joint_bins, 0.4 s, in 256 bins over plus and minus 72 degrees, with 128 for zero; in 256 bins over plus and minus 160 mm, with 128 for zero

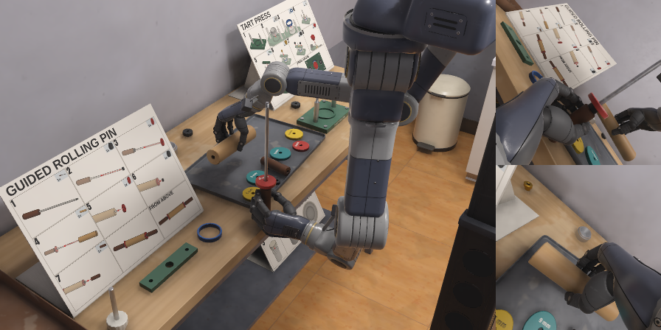R joints -18 28 -8 63 -1 -54 15, 576 9 94, -2 7 -100, 97 22 0, 37, tips 17 20 124, 20 72 125, 4 71 125, -13 71 122, -28 68 109. L joints -58 -4 1 38 66 87 59, 387 100 67, 88 -45 14, -44 -89 -11, 20, tips 15 -28 124, 21 -64 126, 4 -62 125, -12 -61 121, -28 -59 108. Torso joints 748. Base. Camera -273 969 904, 52 -64 -57, -77 -64 0

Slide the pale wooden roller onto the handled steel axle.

133 127 135 147 159 108 116 59 127 128 128 128 128 128 128 129 129 128 127 128 128 128 128 128 128 128 128 128 128 128 14 128 128 128 128 128 128 128 128 128 128 128 128 128 128 128 128 128 128 128
